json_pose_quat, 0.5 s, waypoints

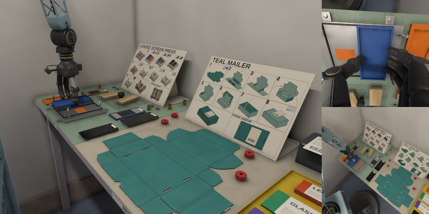R 572 -279 58, 0 0 -100, 93 36 0, 60, tips 0 -43 176, 30 40 178, 0 40 178, -30 40 178. Base. Camera -603 -370 435, 89 -28 -37, -29 -96 1
{"arm": {"position": [0.572, -0.279, 0.058], "rotation": [0.001, 0.568, 0.823, 0.002], "gripper": 0.060, "thumb": [0.000, -0.043, 0.176], "index": [0.030, 0.040, 0.178], "middle": [0.000, 0.040, 0.178], "ring": [-0.030, 0.040, 0.178]}, "base": [0.000, 0.000, 0.000]}

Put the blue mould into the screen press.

{"arm": {"position": [0.572, -0.282, 0.051], "rotation": [0.002, 0.568, 0.823, 0.002], "gripper": 0.045, "thumb": [0.000, -0.034, 0.174], "index": [0.030, 0.035, 0.177], "middle": [0.000, 0.035, 0.177], "ring": [-0.030, 0.035, 0.177]}}
